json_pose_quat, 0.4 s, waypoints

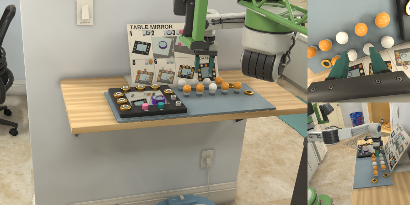R 874 -60 114, 0 0 -100, 22 98 0, 50. Base. Camera -710 668 730, 87 -28 -41, -28 -96 5
{"arm": {"position": [0.874, -0.060, 0.114], "rotation": [0.001, 0.109, 0.994, 0.002], "gripper": 0.050}, "base": [0.000, 0.000, 0.000]}

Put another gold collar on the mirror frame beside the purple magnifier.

{"arm": {"position": [0.901, -0.181, 0.120], "rotation": [-0.001, 0.181, 0.983, 0.001]}}
